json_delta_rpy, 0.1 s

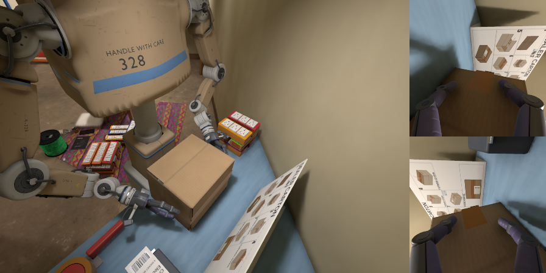R 353 -182 95, 85 42 -31, -34 0 -94, 78, tips 0 -47 146, 0 47 147. L 352 115 95, 85 -42 -31, 34 0 94, 78, tips 0 48 146, 0 -47 146. Base. Camera 574 -347 741, -41 58 -70, 77 63 7

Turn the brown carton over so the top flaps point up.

{"right": {"position": {"x": 0.7, "y": 3.8, "z": -1.1}, "grip": 0.63}, "left": {"position": {"x": -0.4, "y": -3.6, "z": 0.3}, "grip": 0.63}}
